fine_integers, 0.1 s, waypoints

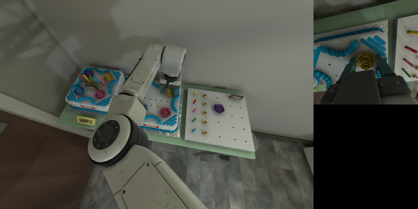R 837 200 65, 0 0 -100, 0 -100 0, 63. Base. Head 10 64. Camera 503 206 579, 43 8 -90, 17 -99 0
83718,19952,6514,31399,-67,-52,6306,0,0,0,1728,11164

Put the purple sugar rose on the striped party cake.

83665,19949,8729,31463,-53,-4,6306,17,-31,0,1726,11163
